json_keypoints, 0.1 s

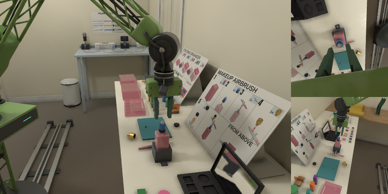R 903 8 167, 0 0 -100, -91 -42 0, 36. Base. Camera 1017 -664 515, -24 90 -37, 97 25 0
{"arm": {"points": [902.8, 8.2, 286.6, 928.0, 19.4, 166.6, 877.6, -3.8, 166.6]}, "base": [0.0, 0.0, 0.000]}

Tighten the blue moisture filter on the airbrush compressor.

{"arm": {"points": [902.9, 8.1, 277.6, 928.1, 19.3, 157.5, 877.6, -3.8, 157.7]}, "base": [0.1, -0.1, 0.000]}
